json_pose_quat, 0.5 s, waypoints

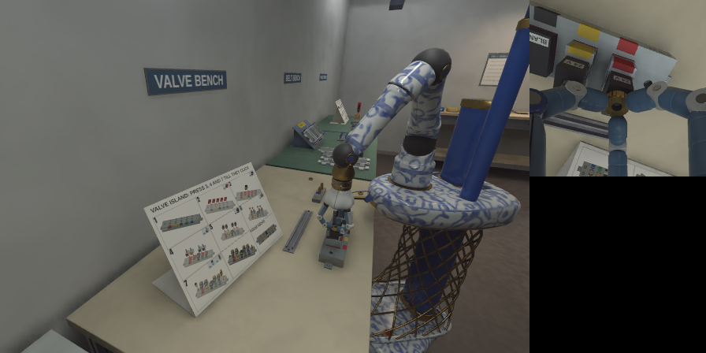R 438 186 98, 0 0 -100, 65 76 0, 19, tips 0 -18 132, 15 8 132, -14 8 132. Base. Camera 758 841 565, -12 -92 -38, -99 12 1
{"arm": {"position": [0.438, 0.186, 0.098], "rotation": [0.001, -0.348, -0.938, -0.001], "gripper": 0.019, "thumb": [0.000, -0.018, 0.132], "index": [0.015, 0.008, 0.132], "middle": [-0.014, 0.008, 0.132]}, "base": [0.000, 0.000, 0.000]}

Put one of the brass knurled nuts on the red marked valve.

{"arm": {"position": [0.438, 0.185, 0.097], "rotation": [0.001, -0.793, -0.609, -0.001], "gripper": 0.004, "thumb": [0.000, -0.014, 0.129], "index": [0.008, 0.004, 0.128], "middle": [-0.009, 0.004, 0.128]}}
